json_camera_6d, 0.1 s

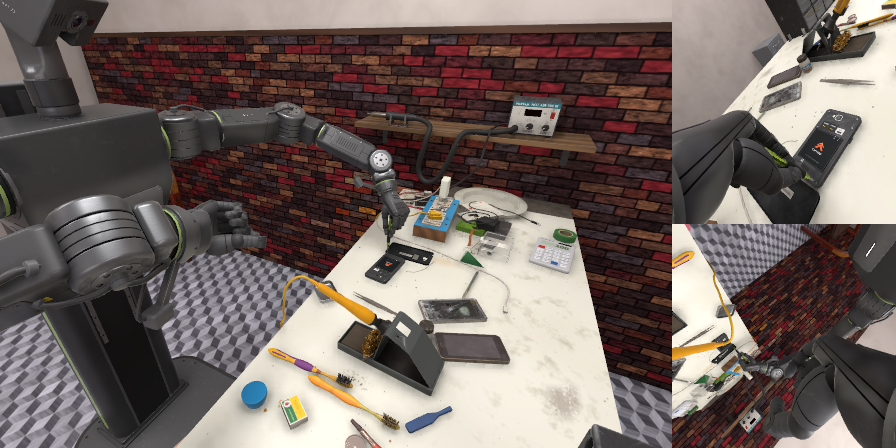R -102 18 472, 88 1 47, -46 -15 88, 16, tips 14 20 91, 14 59 92, 5 37 62, -8 34 56, -18 33 50. L 154 25 954, -7 92 38, -53 -36 77, 0, tips 14 -29 104, 14 -46 106, 5 -38 53, -8 -34 48, -17 -32 45. Camera 558, 0 -88 -48
{"right": {"position": [-0.102, 0.018, 0.472], "rotation": [-0.083, 0.988, 0.128, -0.458, -0.152, 0.876], "gripper": 0.016, "thumb": [0.014, 0.020, 0.091], "index": [0.014, 0.059, 0.092], "middle": [0.005, 0.037, 0.062], "ring": [-0.008, 0.034, 0.056], "little": [-0.018, 0.033, 0.050]}, "left": {"position": [0.154, 0.025, 0.954], "rotation": [-0.843, 0.146, -0.517, -0.533, -0.359, 0.766], "gripper": 0.000, "thumb": [0.014, -0.029, 0.104], "index": [0.014, -0.046, 0.106], "middle": [0.005, -0.038, 0.053], "ring": [-0.008, -0.034, 0.048], "little": [-0.017, -0.032, 0.045]}}

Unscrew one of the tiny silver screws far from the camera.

{"right": {"position": [-0.102, 0.018, 0.472], "rotation": [-0.083, 0.988, 0.128, -0.458, -0.152, 0.876], "gripper": 0.015, "thumb": [0.014, 0.019, 0.091], "index": [0.015, 0.059, 0.092], "middle": [0.005, 0.036, 0.062], "ring": [-0.008, 0.034, 0.055], "little": [-0.018, 0.033, 0.050]}, "left": {"position": [0.152, 0.025, 0.956], "rotation": [-0.529, 0.299, -0.794, -0.849, -0.199, 0.490], "gripper": 0.000, "thumb": [0.016, -0.049, 0.096], "index": [0.018, -0.025, 0.096], "middle": [0.005, -0.038, 0.053], "ring": [-0.008, -0.034, 0.048], "little": [-0.017, -0.032, 0.045]}}
